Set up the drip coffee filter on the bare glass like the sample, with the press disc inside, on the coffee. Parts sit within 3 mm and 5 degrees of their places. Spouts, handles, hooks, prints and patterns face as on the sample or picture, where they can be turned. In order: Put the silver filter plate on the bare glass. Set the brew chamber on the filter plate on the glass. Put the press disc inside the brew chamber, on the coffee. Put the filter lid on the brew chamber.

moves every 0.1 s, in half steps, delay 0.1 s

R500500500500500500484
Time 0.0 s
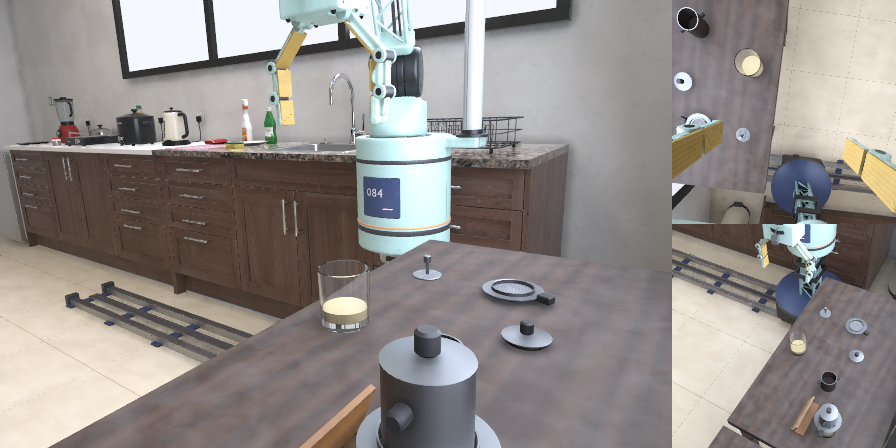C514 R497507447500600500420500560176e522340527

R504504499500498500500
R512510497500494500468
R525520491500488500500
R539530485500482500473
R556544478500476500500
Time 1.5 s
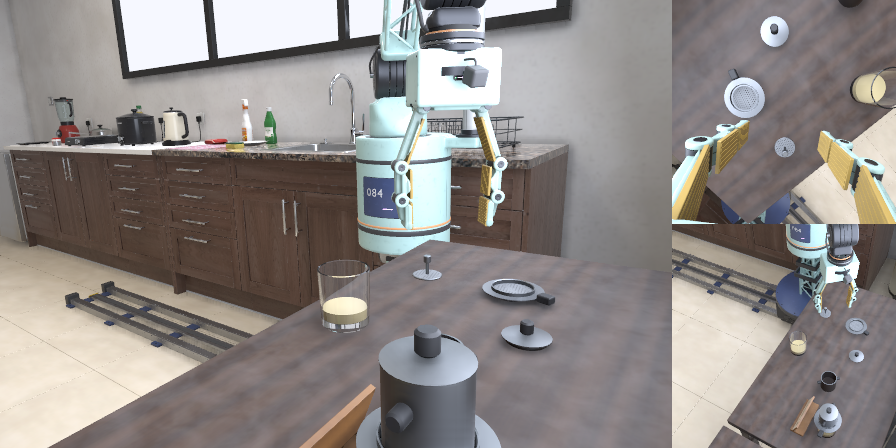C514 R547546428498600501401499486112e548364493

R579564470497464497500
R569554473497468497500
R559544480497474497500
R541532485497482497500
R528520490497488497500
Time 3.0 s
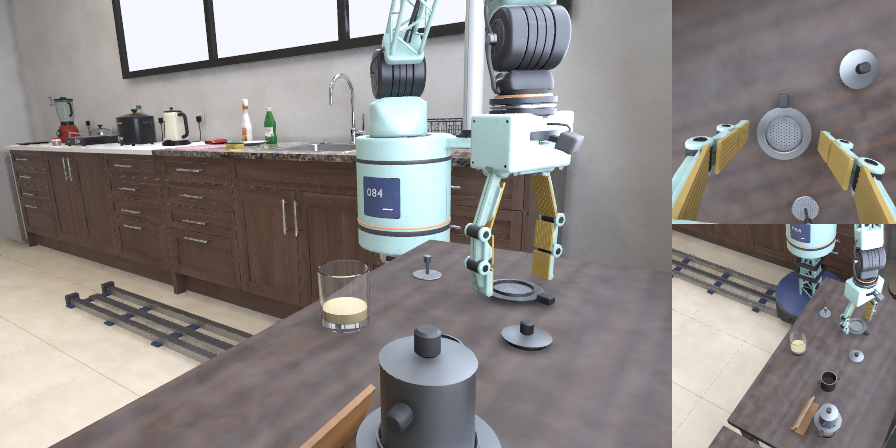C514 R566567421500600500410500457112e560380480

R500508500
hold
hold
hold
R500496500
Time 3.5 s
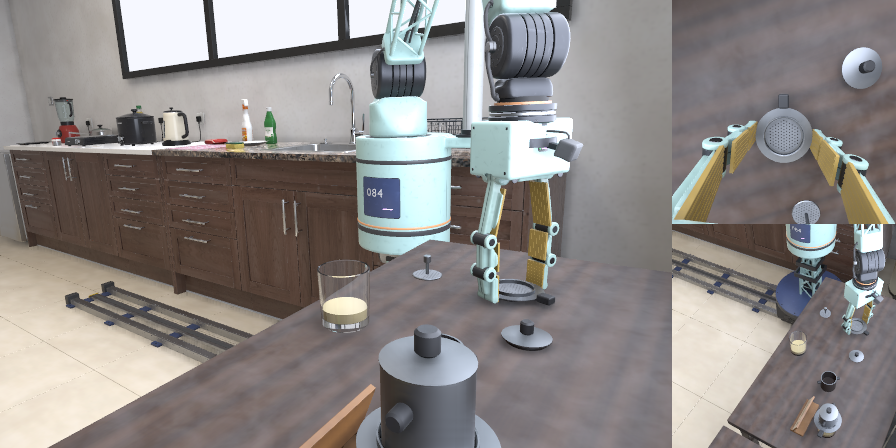C514 R566568421500600500410500457088e560381480

R498492501500500500495
R494482500500504500500
R484474496500508500500
R466464490500518500500
R450460484500528500500
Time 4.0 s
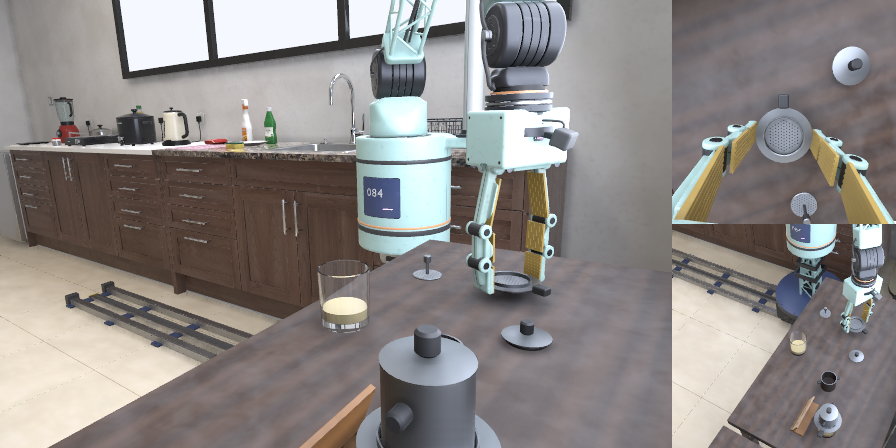C514 R561561420500600500406500466088e557377483

R432458479502536499500
R418458474500544500500
R412456474501546502500
R410456475501548502500
R410458475501548502500
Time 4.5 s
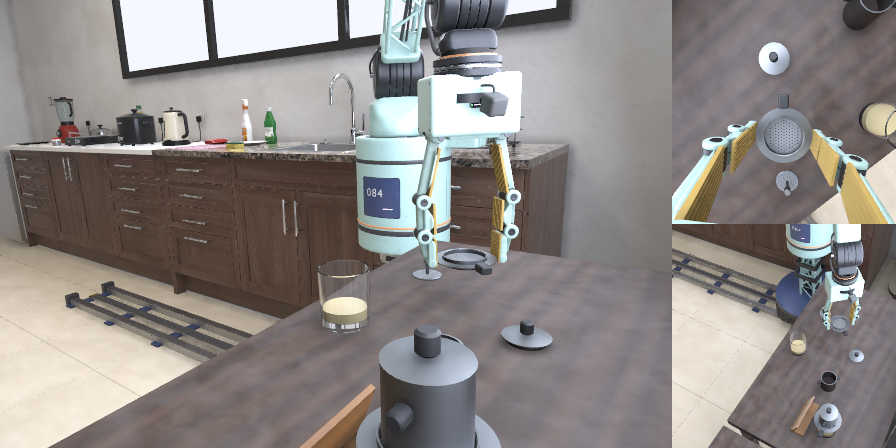C514 R538549413501600500400501509088e542372486

R410460475499548502500
R413464476499548502500
R412472474501548504500
R412482474501546504500
R415492476499546502500
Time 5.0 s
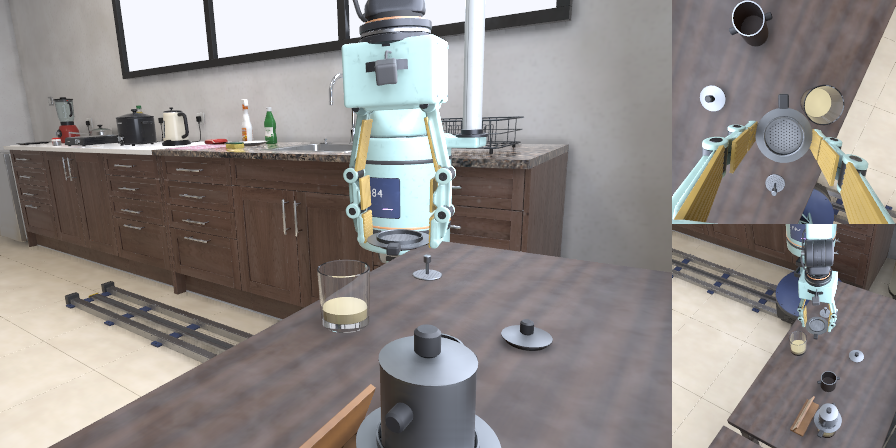C514 R513541406501600501415500553088e528372488

R426506479499540502500
R439518481499532502500
R459524486499522502500
R476520494499514502500
R489514497
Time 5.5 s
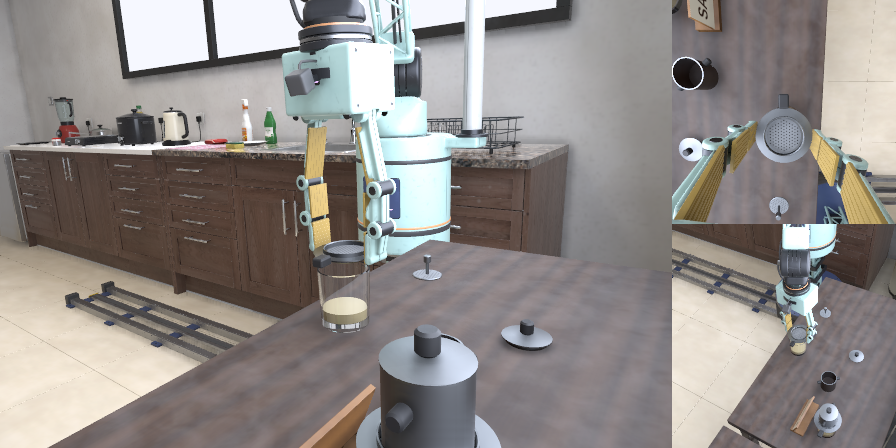C514 R500545403501600501430500572088e519378485

hold
hold
hold
R502502499
R502506499
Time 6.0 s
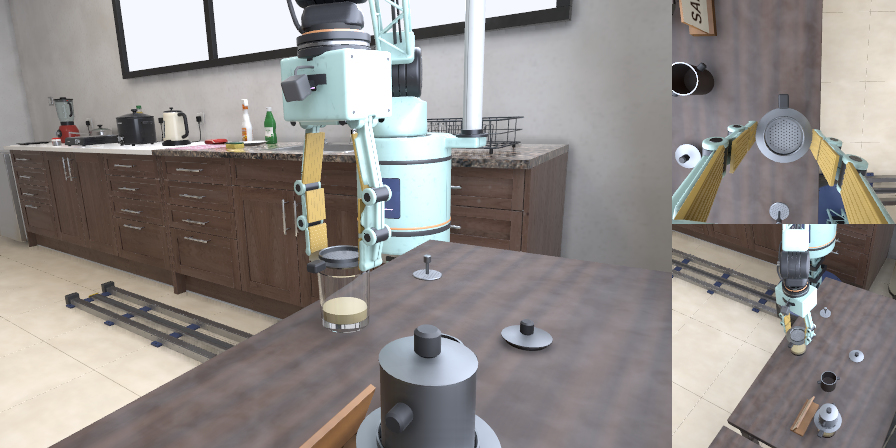C514 R500545403500600500430500572088e519378484

R502510501
R501512502
R500512500
R500512500
R500508500
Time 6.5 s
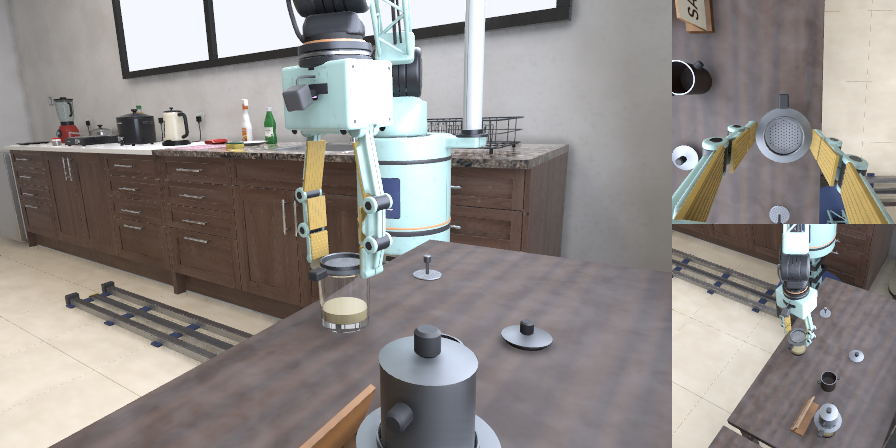C514 R501549403500600500430500572088e519380483

R500504500
hold
hold
R501500502500500500516
hold
hold
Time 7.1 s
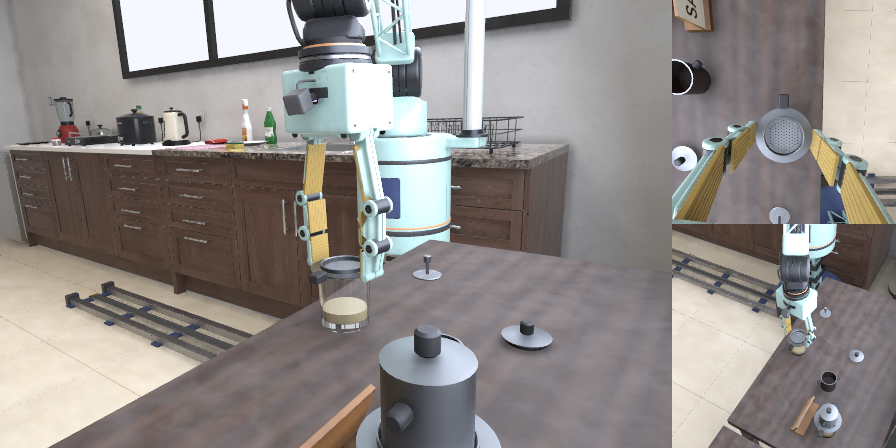C514 R501549403500600500430500572092e519380483

hold
hold
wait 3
R500494500
R499484498
R501466498
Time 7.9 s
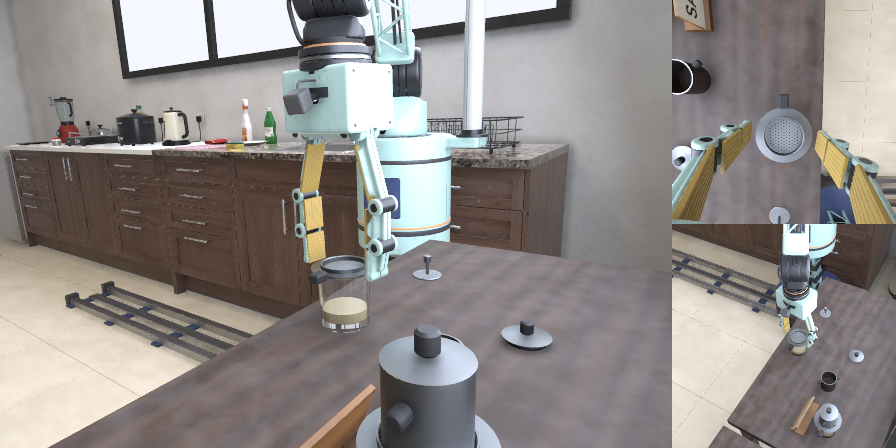C514 R501547403500600500430500572104e519379484

R504456493500504500484
R510456477500512500500
R520468457500518500476
R530486436500528500500
R539496421500536500500
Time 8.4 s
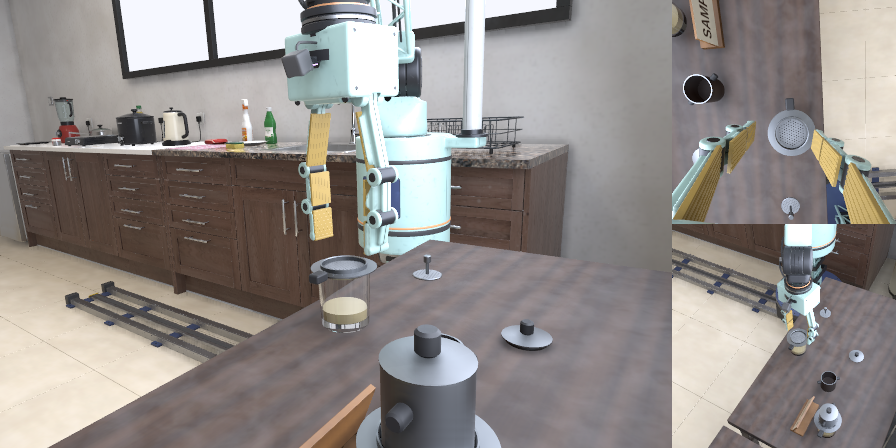C514 R504538396500600500438500579080e522378483

R540504410500540500500
R543506407500542500500
R543518407498542501500
R544534409496540501500
R540546417496536499500
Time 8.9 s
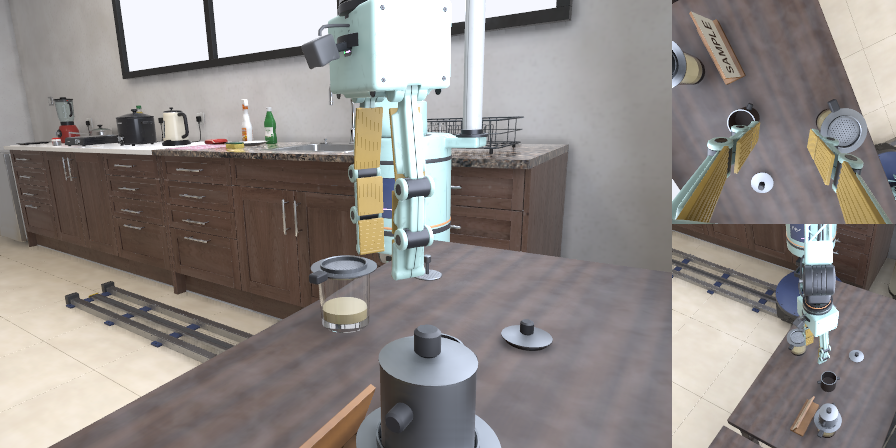C514 R516541369500600502477498597080e529398469

R532550427496532499500
R523542448494524500500
R516526469494514500500
R507510486
hold
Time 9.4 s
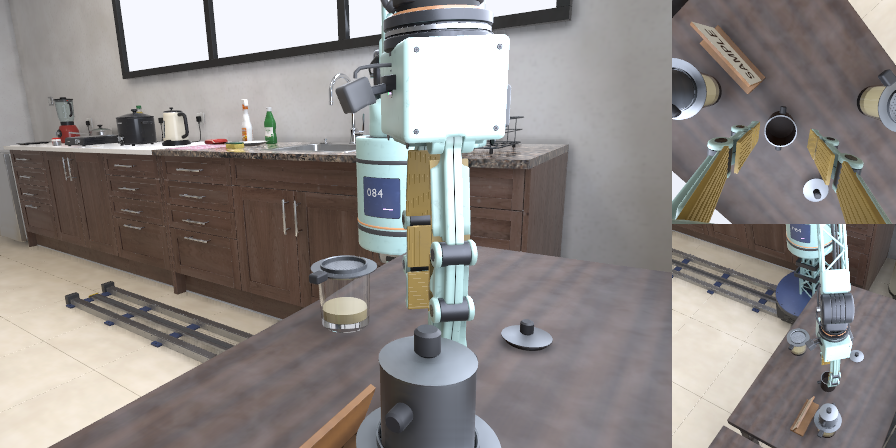C514 R522550357500600502496498600080e533413461

hold
hold
R498508499
R500516500
R500528500
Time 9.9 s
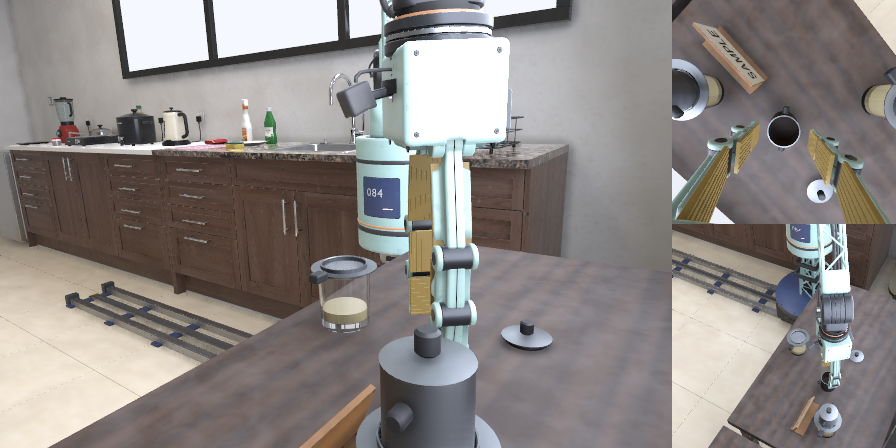C514 R522551357500600500496500600080e532413461

R500534500
R500532500
R500526500500500500472
R500516500
hold
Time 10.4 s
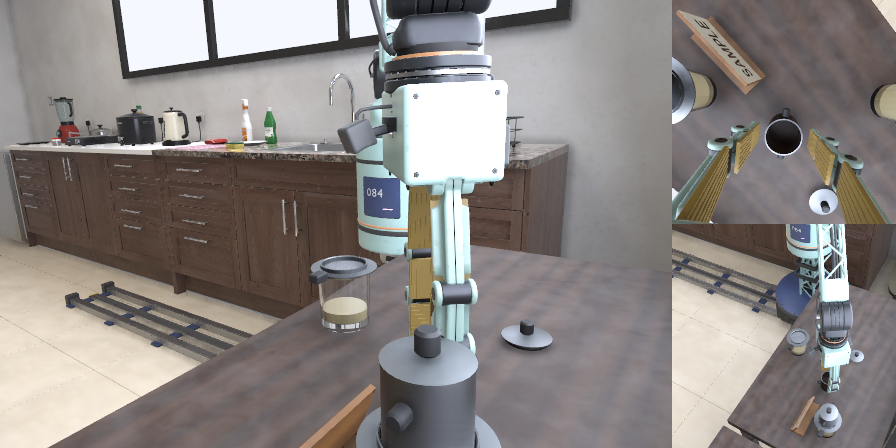C514 R522559357500600500495500600080e532417460

R500500500
hold
hold
R500494500
R499486502500500500494
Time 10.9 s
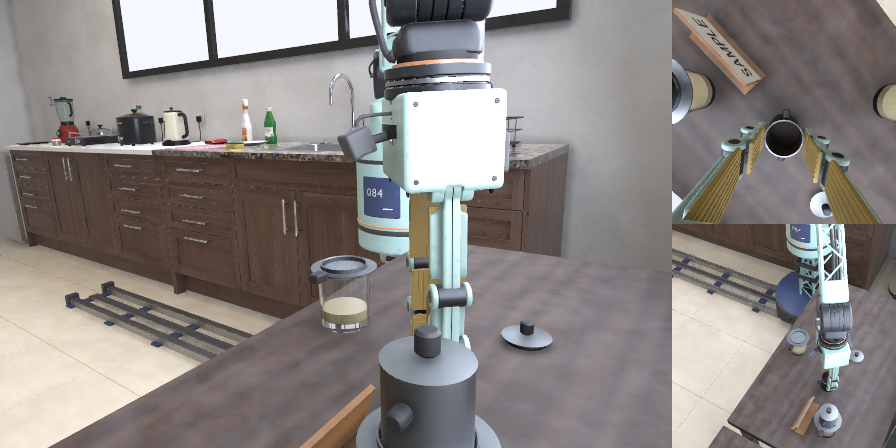C514 R522558357500600500495500600057e532417460

R496470509500496500500
R491456519500490500500
R481442538500480500500
R474438557500470500500
R467436571502462499500
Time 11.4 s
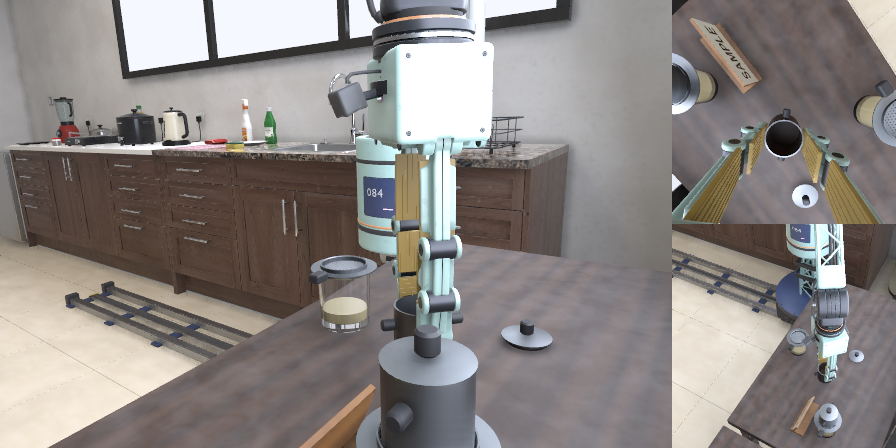C514 R518546365500600498480502598057e530401467

R463436578504458501500
R462440583506456500500
R463446585506456500500
R462462583506456500500
R462476581506458500500
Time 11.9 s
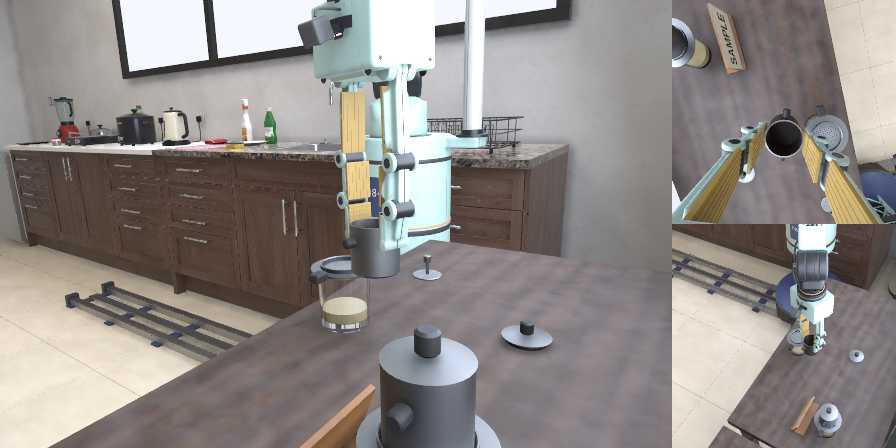C514 R507531390500600498439501579057e525378484

R464496572504462501500
R472512564504466501500
R479522543504476501500
R488524524504486501500
R495516512
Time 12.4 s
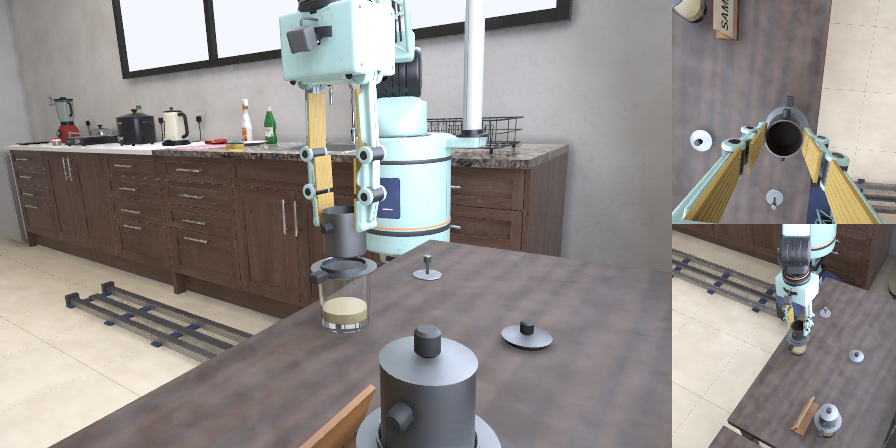C514 R501535403500600500422500562057e520372489

hold
R500500500500500500500
hold
hold
R500502500
R500506500500498500500
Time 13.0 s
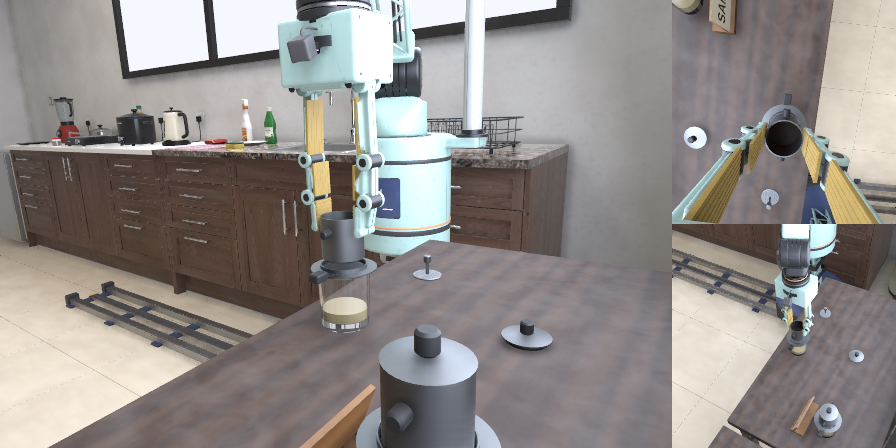C514 R501535403500600500422500562057e520372489

R500510500
R500512500
R500512500
R500510500
R500506500
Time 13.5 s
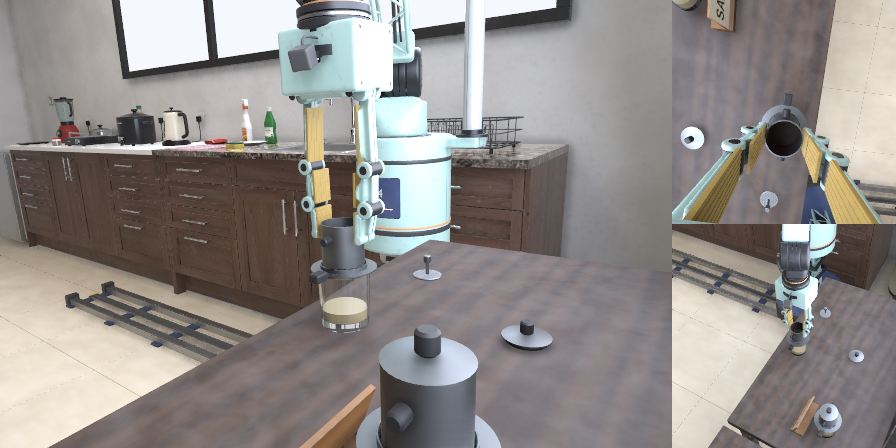C514 R501538403500600500421500562057e520374488

R500504500
hold
hold
R500502500500498500515
hold
hold
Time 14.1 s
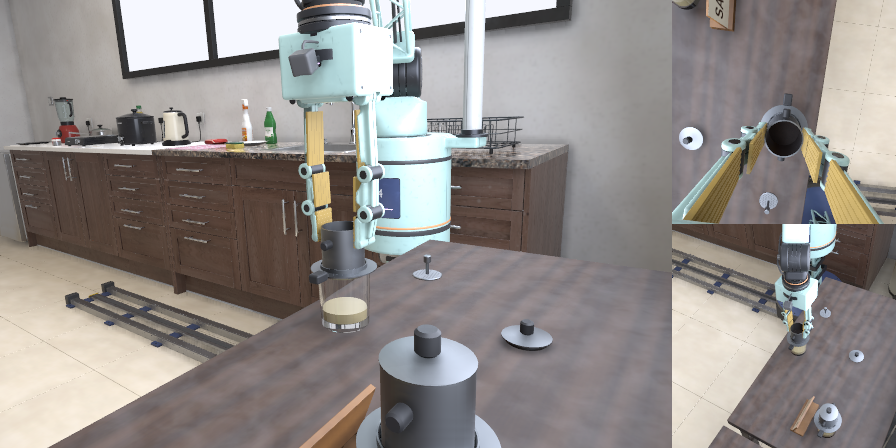C514 R501539403500600500421500561061e520374487

hold
hold
hold
R500492500
R500480500
R501464502
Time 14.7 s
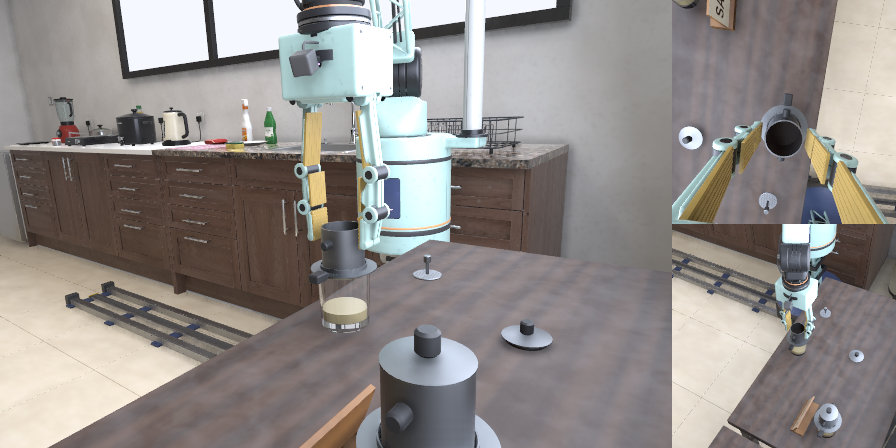C514 R501538403500600500421500561072e520373488

R503454503
R509450512
R518452522500500500484
R531466537
R542482547502500499468
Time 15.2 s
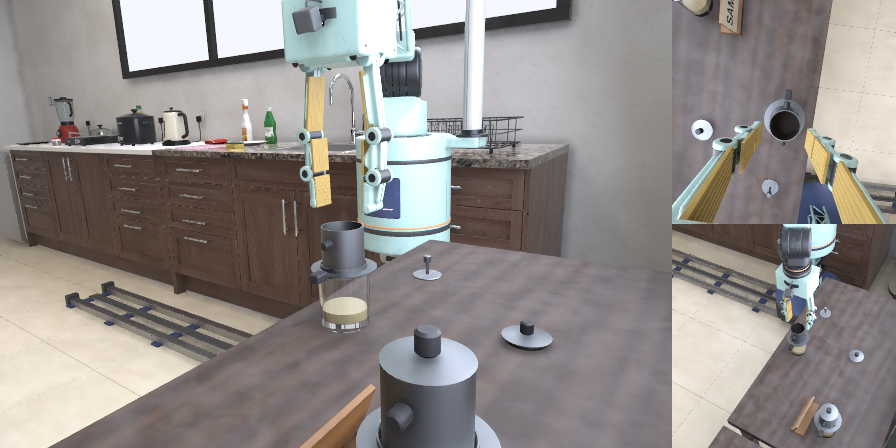C514 R505525408500600499421500561068e523364496

R551502557
R554518562502500499480
R555534564
R555546564
R553560564
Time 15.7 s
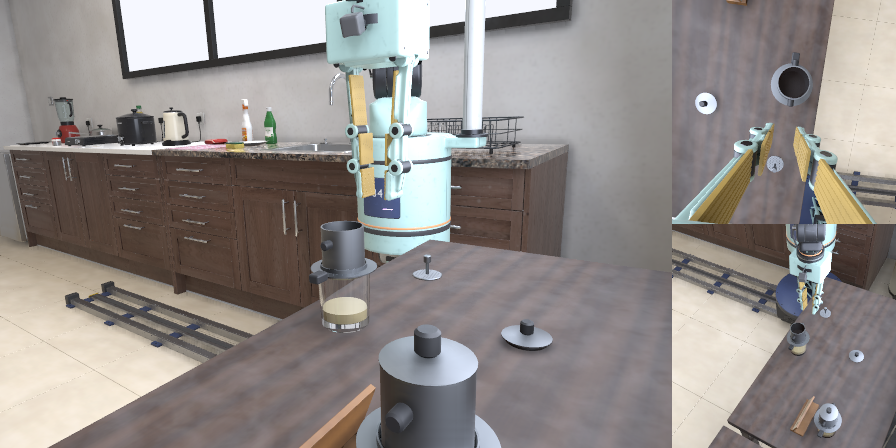C514 R519531425499600499421500561035e531357502

R554568562
R554570562
R552568563
R546560554
R537548544
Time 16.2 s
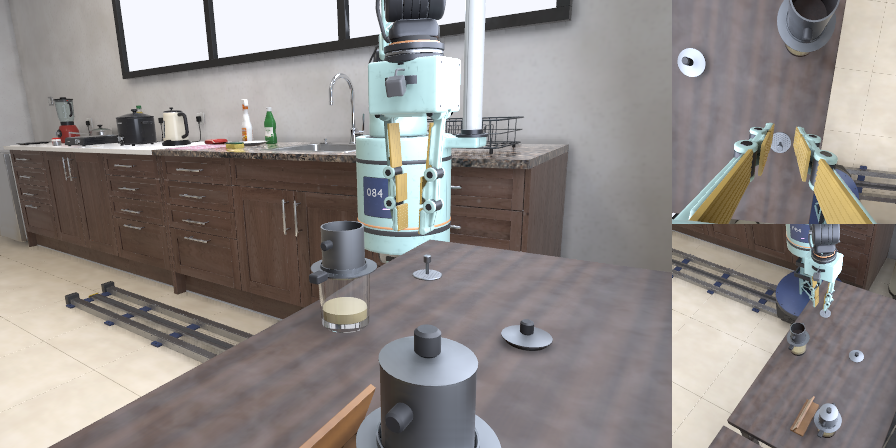C514 R533548440499600499421500561035e539361497

R525532532
R515520519
R506508509
hold
hold
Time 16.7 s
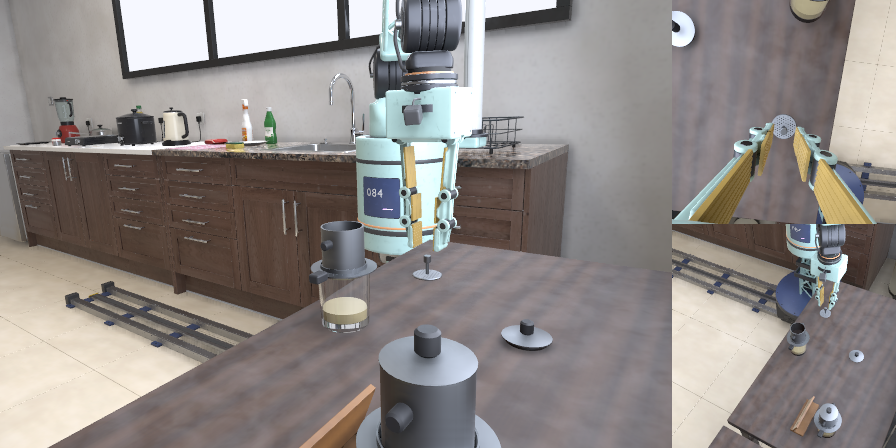C514 R538555446500600500421500561035e541363495

hold
R500508500
R500518500
R500526500
R500526500500500500474
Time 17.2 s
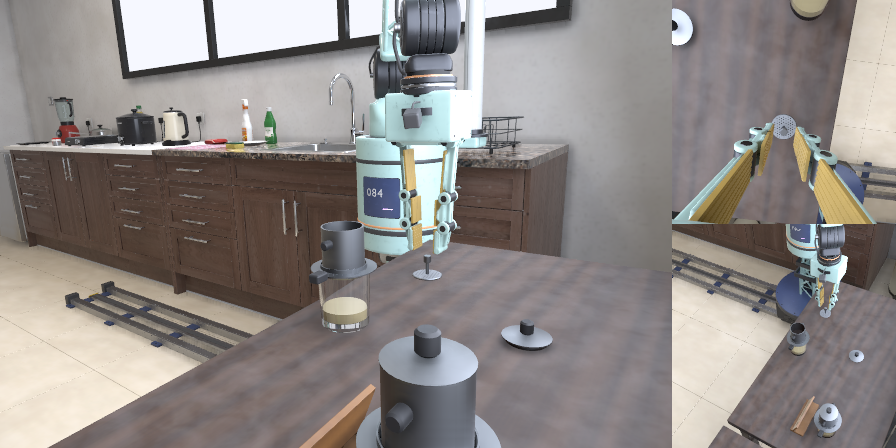C514 R538557446500600500421500561035e540365493

R500518500
R500508500
hold
hold
hold
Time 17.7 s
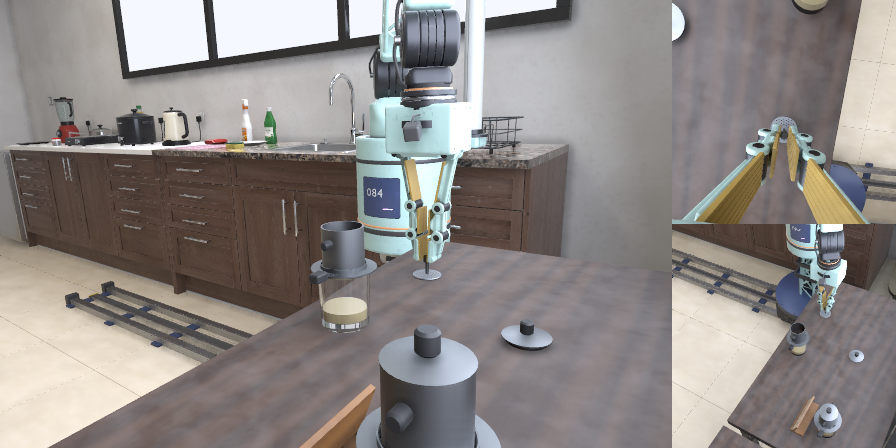C514 R538561446500600500421500561012e540367491

R499494498
R499486496500500500496
R492472492
R485460483
R476448471
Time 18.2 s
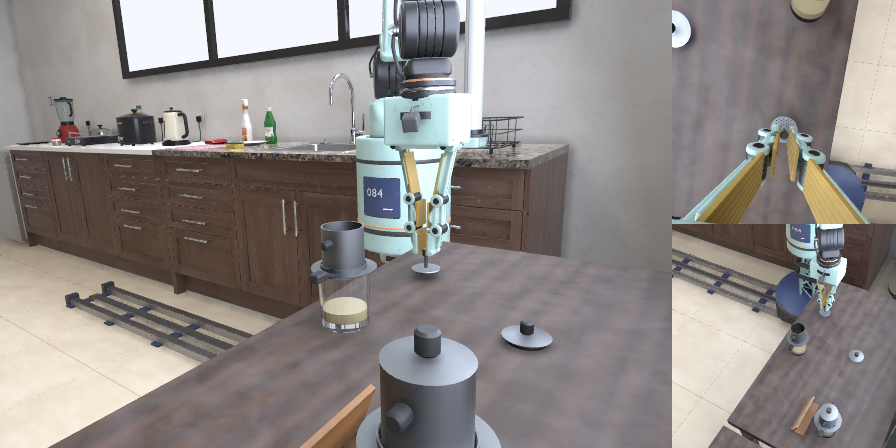C514 R536555444500600500421500561012e539363494

R466438459
R458430451
R452430447
R451430443
R451430441
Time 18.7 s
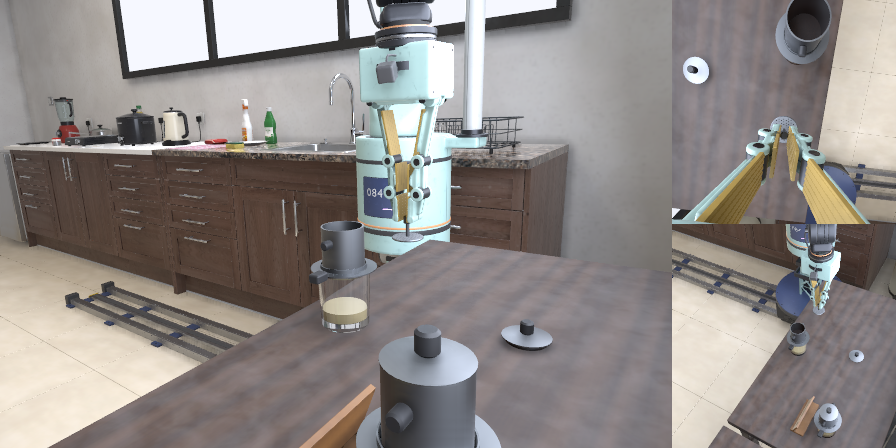C514 R523534429501600501421500561012e533357501

R451434443
R449438443
R451450443
R451464443
R451482443
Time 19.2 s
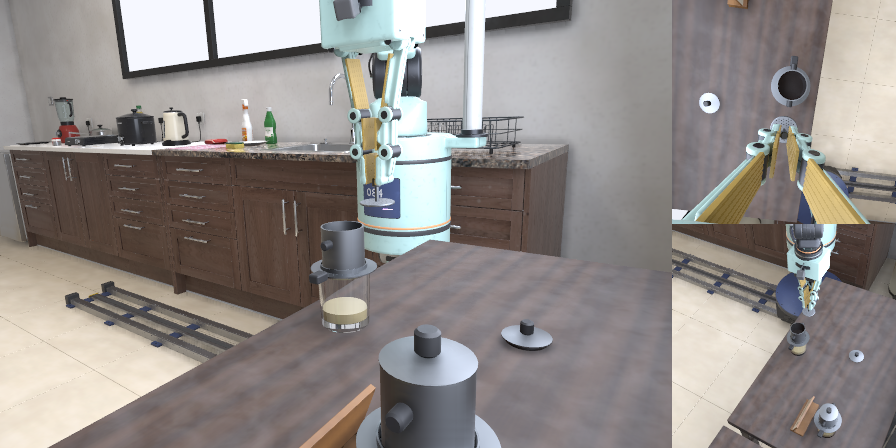C514 R511520415501600501421500561012e527358502

R454496446
R460512453
R469522463
R479524475
R488520487
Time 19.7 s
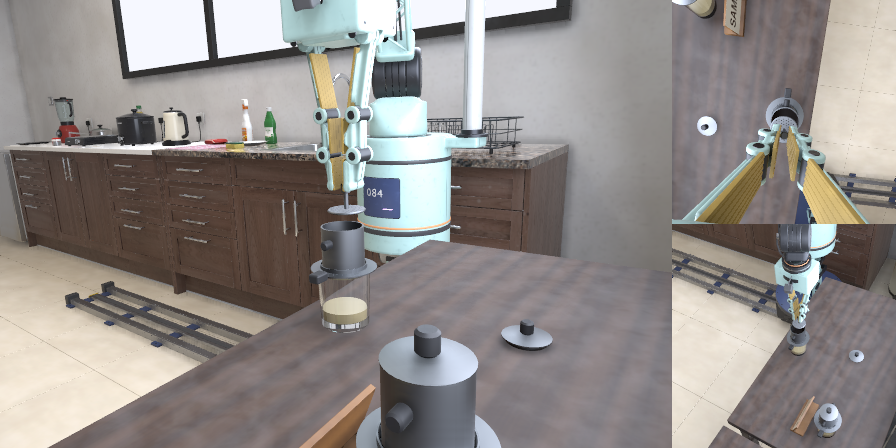C514 R501523404501600501421500561012e521366494

R495512495
R499504498
hold
hold
R500504500
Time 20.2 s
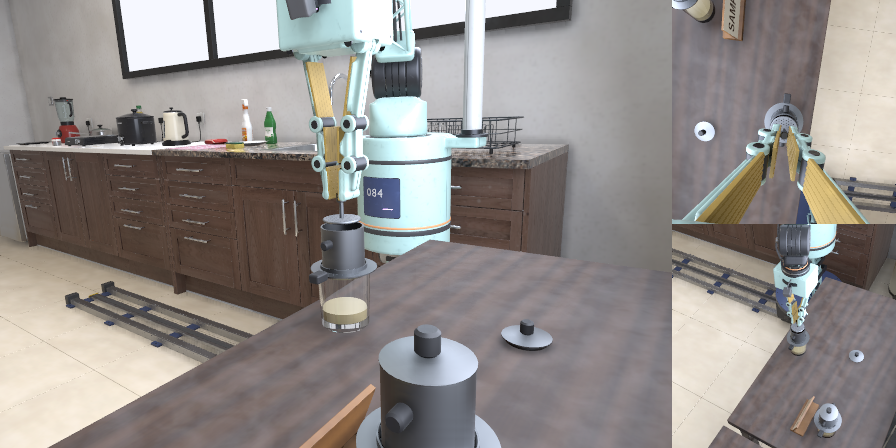C514 R501524403500600500421500561012e521367494

R500506500
R500512500
R500518500
R500524500
R500526500
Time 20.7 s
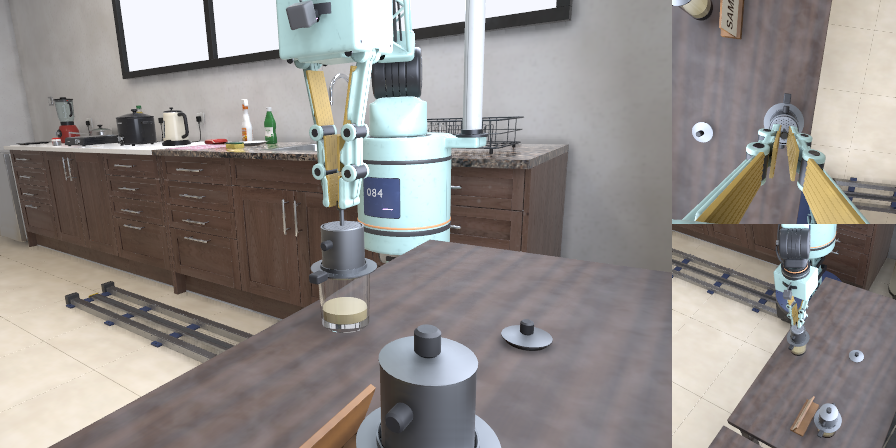C514 R501528403500600500421500561012e521369492

R500528500
R500526500
R500524500
R500520500
R499516498
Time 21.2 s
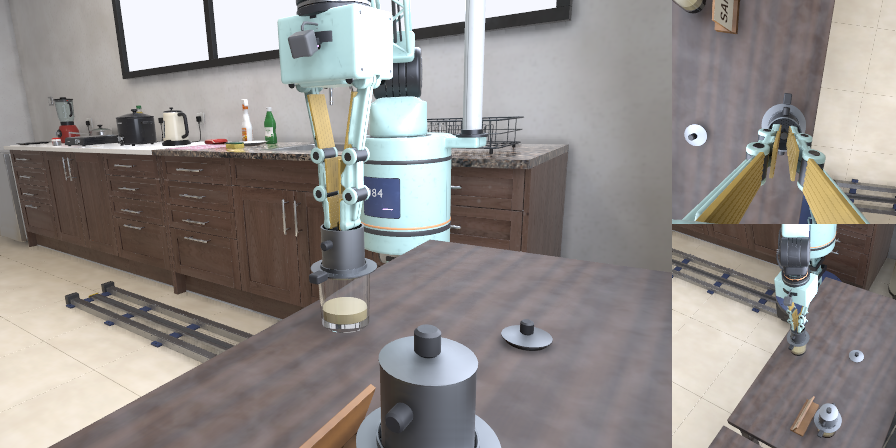C514 R501535403500600500421500561012e520372489

R500510500
R500506500
hold
R500502500
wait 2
R500502500500500500510
R500502500500500500504
hold
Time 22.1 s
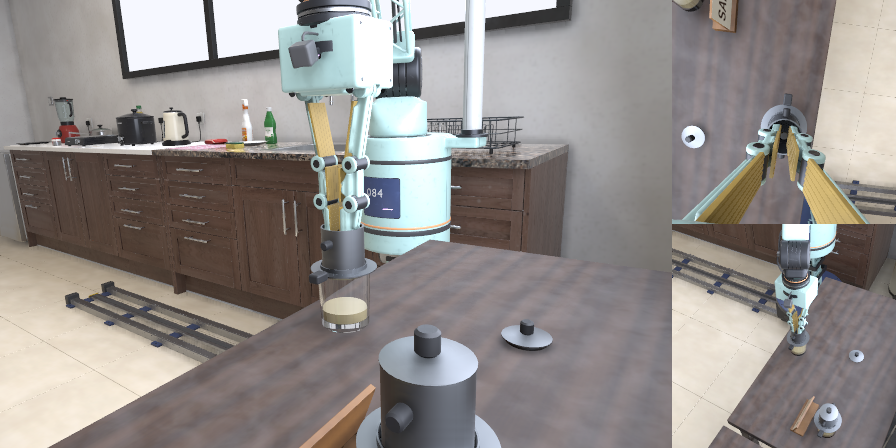C514 R501537403500600500421500561012e520373488

hold
hold
hold
hold
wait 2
R500490500
